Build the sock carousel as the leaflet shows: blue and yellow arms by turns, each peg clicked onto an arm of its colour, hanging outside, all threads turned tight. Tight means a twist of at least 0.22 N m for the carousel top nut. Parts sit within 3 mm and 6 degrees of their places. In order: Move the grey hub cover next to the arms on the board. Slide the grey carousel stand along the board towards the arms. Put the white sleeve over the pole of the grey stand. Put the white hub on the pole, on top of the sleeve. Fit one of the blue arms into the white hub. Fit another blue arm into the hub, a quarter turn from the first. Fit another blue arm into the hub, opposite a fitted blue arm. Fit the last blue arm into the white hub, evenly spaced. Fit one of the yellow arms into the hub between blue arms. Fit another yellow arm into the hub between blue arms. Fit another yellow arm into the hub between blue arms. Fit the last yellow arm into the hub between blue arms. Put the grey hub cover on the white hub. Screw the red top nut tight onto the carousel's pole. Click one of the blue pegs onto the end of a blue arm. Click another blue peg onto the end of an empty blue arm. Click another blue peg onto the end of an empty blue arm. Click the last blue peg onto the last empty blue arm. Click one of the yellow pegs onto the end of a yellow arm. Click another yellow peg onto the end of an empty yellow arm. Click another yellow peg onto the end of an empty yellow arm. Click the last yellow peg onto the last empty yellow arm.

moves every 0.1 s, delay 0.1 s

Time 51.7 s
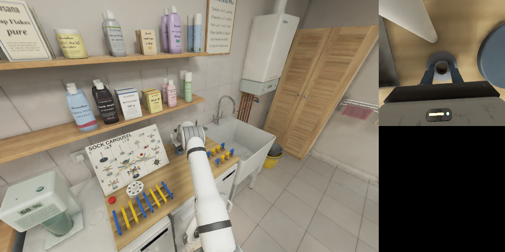C532 R480687456488598516579500561038e503586366

R501491497
R501482492499499499500
R500474478498495499500
R498472463497490498500
R493475452498484498500
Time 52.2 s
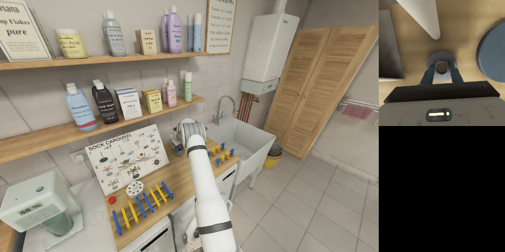C532 R481680451488598515577500563038e503579362

R488482446498479498500
R483490444498476498500
R481496444499474499500
R478503445499474500500
R477509446500475501500
